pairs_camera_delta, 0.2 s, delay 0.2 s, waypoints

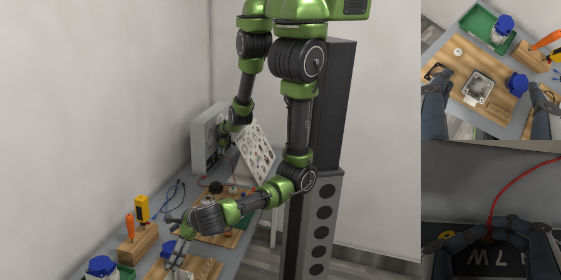R 69 109 2053, -9 91 40, -21 37 -91, 5, tips 0 -14 128, 12 9 130, -12 7 131. L -121 341 1046, -52 73 44, -7 -55 83, 126, tips 0 75 145, 12 -74 147, -12 -74 147. Base. Camera 921, -2 -93 -38

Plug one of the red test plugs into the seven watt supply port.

R: position x=-4 y=-1 z=+2 rotation rx=+0.1 ry=-0.1 rz=+0.0 grip=-5 thumb thumb_x=+0 thumb_y=+9 thumb_z=-5 index index_x=+0 index_y=-9 index_z=-4 middle middle_x=+0 middle_y=-10 middle_z=-6 | L: position x=+0 y=+1 z=+0 | base forward=+0 left=+0 turn_left=+0.0
